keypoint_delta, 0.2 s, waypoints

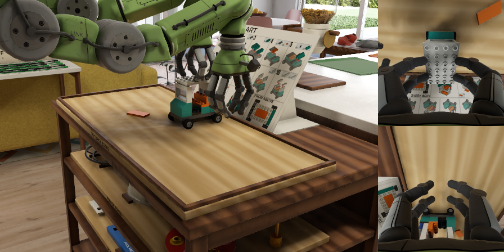R 103 301 975, 0 100 0, -83 0 -56, 26, tips 19 -21 147, 18 21 147, -18 20 146, -18 -21 147. L 21 259 1124, 0 100 0, -53 0 85, 48, tips 19 32 134, 18 -32 132, -18 -31 132, -18 33 132. Base. Camera 404, 0 34 94, 100 -1 0

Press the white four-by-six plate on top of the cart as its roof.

R500500500497500498505500503t500501500i500500500m500500500r500500500 L500504500508500487492500513t500490496i500514495m500513495r500485495 B500500500
